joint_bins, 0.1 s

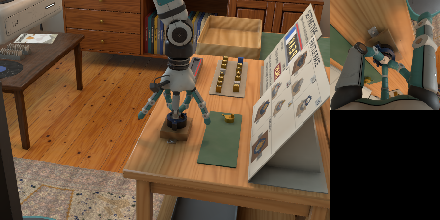R joints -13 53 104 1 23 -86, 552 116 58, 0 1 -100, -15 99 1, 18, tips 0 -19 133, 100 -32 140, 9 13 133, -10 13 133, -89 -29 145. Torso joints 862. Camera 783 -991 661, -21 86 -46, 97 25 3

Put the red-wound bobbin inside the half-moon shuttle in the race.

128 129 127 128 127 128 5 128 128 128 128 128 128 128 128 128 128 128 128 128 128 128 128
